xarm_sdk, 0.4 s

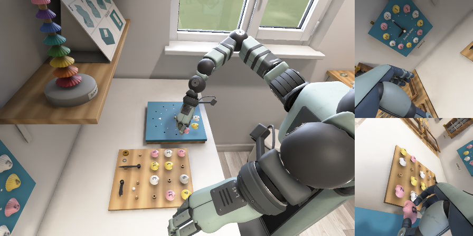R 437 -246 82, 1 0 -100, 63 78 1, 17, tips 14 18 91, 14 59 92, 5 37 57, -8 35 51. L 527 193 335, 0 0 -100, -100 0 0, 81, tips 13 10 103, 18 -89 104, 3 -89 105, -11 -90 102. Base. Camera 615 303 672, -19 -72 -67, -98 19 7
right.set_servo_cartesian([436.6, -246.2, 81.8, 179.7, 0.6, 141.0])
right.set_gripper_position(183)
right.move_thumb(13.6, 17.8, 90.8)
right.move_index(14.0, 58.8, 91.7)
right.move_middle(5.2, 36.8, 57.0)
right.move_ring(-8.3, 34.9, 50.6)
left.set_servo_cartesian([526.8, 193.5, 334.5, 179.9, 0.0, -90.0])
left.set_gripper_position(850)
left.move_thumb(12.6, 10.3, 103.3)
left.move_index(17.7, -89.0, 104.3)
left.move_middle(3.4, -89.5, 105.3)
left.move_ring(-10.6, -90.1, 102.1)
base.move(0.0, 0.0, 0.0)

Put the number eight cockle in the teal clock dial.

right.set_servo_cartesian([411.8, -282.5, 56.3, 180.1, 0.2, 139.8])
right.set_gripper_position(28)
right.move_thumb(13.4, 20.9, 89.6)
right.move_index(14.4, 53.8, 90.1)
right.move_middle(5.1, 36.8, 57.5)
right.move_ring(-8.3, 34.9, 50.5)
left.set_servo_cartesian([527.0, 193.0, 334.4, 179.9, 0.0, -90.0])
